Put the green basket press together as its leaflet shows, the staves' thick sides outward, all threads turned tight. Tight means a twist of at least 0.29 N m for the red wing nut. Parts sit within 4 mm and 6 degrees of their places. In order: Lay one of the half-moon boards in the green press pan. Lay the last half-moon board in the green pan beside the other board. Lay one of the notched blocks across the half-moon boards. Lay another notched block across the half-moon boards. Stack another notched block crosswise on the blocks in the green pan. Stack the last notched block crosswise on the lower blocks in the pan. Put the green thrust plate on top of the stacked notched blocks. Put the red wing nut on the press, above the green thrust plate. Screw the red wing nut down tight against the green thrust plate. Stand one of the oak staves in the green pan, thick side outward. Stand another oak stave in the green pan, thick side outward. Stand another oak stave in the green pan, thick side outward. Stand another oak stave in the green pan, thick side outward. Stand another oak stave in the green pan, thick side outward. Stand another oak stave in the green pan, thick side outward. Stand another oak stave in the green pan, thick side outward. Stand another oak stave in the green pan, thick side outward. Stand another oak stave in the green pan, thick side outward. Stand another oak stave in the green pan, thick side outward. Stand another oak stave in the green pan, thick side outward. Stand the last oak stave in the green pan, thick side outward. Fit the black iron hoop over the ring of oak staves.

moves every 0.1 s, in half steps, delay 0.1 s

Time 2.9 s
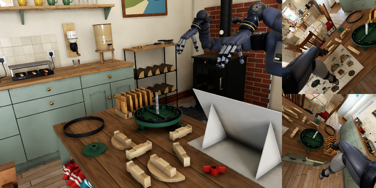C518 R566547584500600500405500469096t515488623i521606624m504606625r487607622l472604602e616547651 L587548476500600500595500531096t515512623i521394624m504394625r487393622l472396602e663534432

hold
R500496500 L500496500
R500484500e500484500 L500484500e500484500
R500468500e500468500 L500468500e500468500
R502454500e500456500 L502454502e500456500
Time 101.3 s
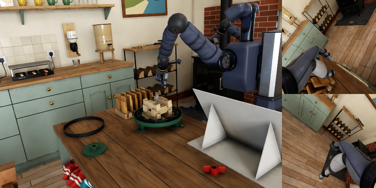C518 R645564712500600500445500584096t515488623i521606624m504606625r487607622l472604602e721564682 L529604604500600500505500400040t515481624i524425626m507426625r490460566l479461560e541504521

hold
hold
hold
hold
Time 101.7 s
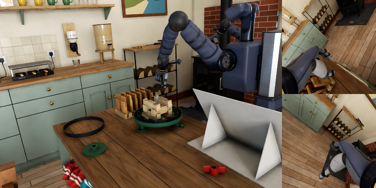C518 R645564712500600500445500584096t515488623i521606624m504606625r487607622l472604602e721564682 L529604604500600500505500400040t515481624i524425626m507426625r490460566l479461560e541503522

L481496483500492500500t500504500i500497500m499496500
L461492464500482500500t500507500i500493500m499492500
L442488448500472500500m500493500e517506450
L429488436500464500500e520510442
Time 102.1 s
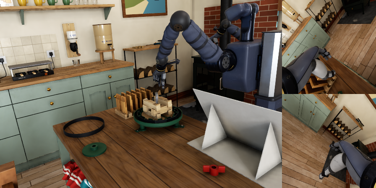C518 R645564712500600500445500584096t515488623i521606624m504606625r487607622l472604602e721564682 L522603597500600500517500401051t515486624i524420626m506419626r490460566l479461560e544503516

L422488431500462500500e523508447
L420486431498462500500
L420486431498462500500
L420486431498462500500e520498474
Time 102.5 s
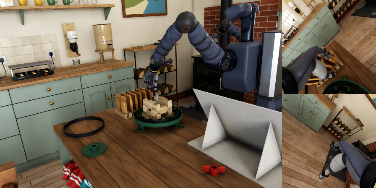C518 R644564712500600500445500584096t515488623i521606624m504606625r487607622l472604602e721564682 L505600582500600500544500410054t515487624i524419625m507418626r490460566l479461560e549504506

L420486429498460500500
L422488427498462502500
L426492426498462502500
L428496426500462500500
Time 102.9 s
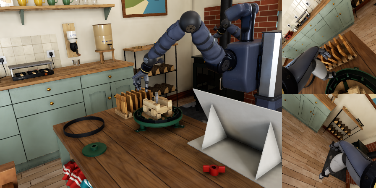C518 R644564712500600500445500584096t515488623i521606624m504606625r487607622l472604602e721564682 L489598567500600500568500426054t515487624i524419625m507418626r490460566l479461560e551504503

L429500423500462500500
L430502419498462500500
L432504419498462500500
L432504419498462502500
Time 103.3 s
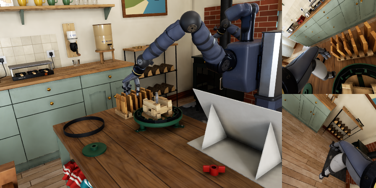C518 R644564712500600500445500584096t515488623i521606624m504606625r487607622l472604602e721564682 L474598549501600500586499448054t515487624i524419625m507418626r490460566l479461560e551505503

L434506418498462502500
L434508418500462500500
L434508418500462500500
L434510418498462500500
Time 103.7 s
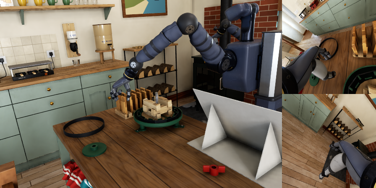C518 R644564712500600500445500584096t515488623i521606624m504606625r487607622l472604602e721564682 L460599531501600501597500475054t515487624i524419625m507418626r490460566l479461560e546507505

L438512418498462500500
L440516417498462502500
L444524417498462502500
L448532416500462500500
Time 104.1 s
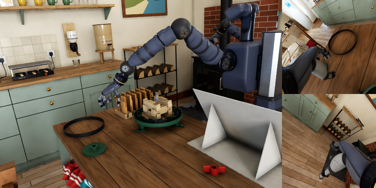C518 R645564712500600500445500584096t515488623i521606624m504606625r487607622l472604602e721564682 L447603513500600500600500503054t515487624i524419625m507418626r490460566l479461560e539513508

L454540417500462500500
L459548418498462500500
L461552418498462502500e462564503
L461552418498462502500
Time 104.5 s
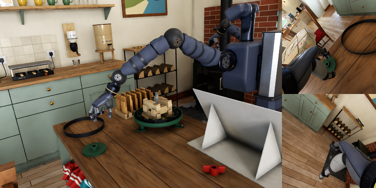C518 R644564712500600500445500584096t515488623i521606624m504606625r487607622l472604602e721564682 L438612495501600500595499531054t515487624i524419625m507418626r490460566l479461560e531525508

L459552420498462500500
L462550424498464500500
L476546443500474500500
L488538468500486502500
